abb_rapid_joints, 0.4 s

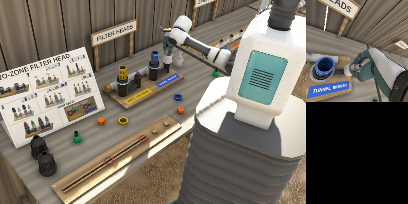R joints 11 30 92 3 -78 49, 473 -483 150, 0 1 -100, 67 -75 0, 20, tips 15 28 124, 24 62 125, 6 64 125, -10 41 58, -21 40 52. Torso joints 460. Base. Camera -16 839 987, 29 -70 -65, -90 -43 6
MoveAbsJ [11.3,30.1,91.8,2.7,-77.8,49.1], vmax, fine, tool0;
g_MoveTo 20.1;
Set_thumb [14.7,28.1,123.9];
Set_index [24.3,62.1,125.3];
Set_middle [5.7,64.2,124.9];
Set_ring [-9.6,40.9,57.6];
Set_little [-21.4,40.5,52.1];
Set_torso [460.2];
Set_base [0.0,0.0,0.0];

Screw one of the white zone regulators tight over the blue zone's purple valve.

MoveAbsJ [28.3,18.6,70.0,-21.2,-98.7,86.0], vmax, fine, tool0;
g_MoveTo 5.3;
Set_thumb [18.5,53.3,115.4];
Set_index [21.5,48.8,120.8];
Set_middle [5.3,52.0,119.9];
Set_ring [-10.1,41.4,57.0];
Set_little [-21.5,41.5,51.0];
Set_base [0.1,0.0,0.0];
